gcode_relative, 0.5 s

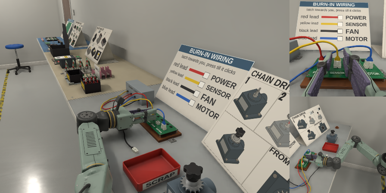R 823 268 909, 98 19 -7, 19 -98 2, 28. Camera 578 -444 1296, 28 88 -39, 95 -30 0

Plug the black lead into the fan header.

G91 G1 X-36.1 Y-15.7 Z10.8 A-3.2 B1.3 C2.0 S22.7
